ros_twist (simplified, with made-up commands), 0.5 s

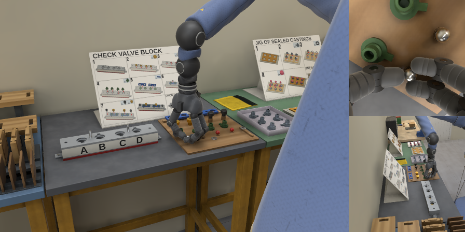R 604 -146 13, 0 0 -100, -98 -18 0, 3, tips 0 -14 158, 15 14 161, -15 10 159. Camera -52 579 520, 65 -65 -39, -71 -70 0

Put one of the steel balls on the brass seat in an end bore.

twist: {linear: {x: 0.002, y: 0.004, z: 0.079}, angular: {x: 0.01, y: 0.00, z: -0.06}}
gripper: {position: 0.000}
thumb: {thumb_x: 0.000, thumb_y: 0.000, thumb_z: 0.000}
index: {index_x: 0.000, index_y: 0.000, index_z: 0.000}
middle: {middle_x: 0.000, middle_y: -0.002, middle_z: 0.000}
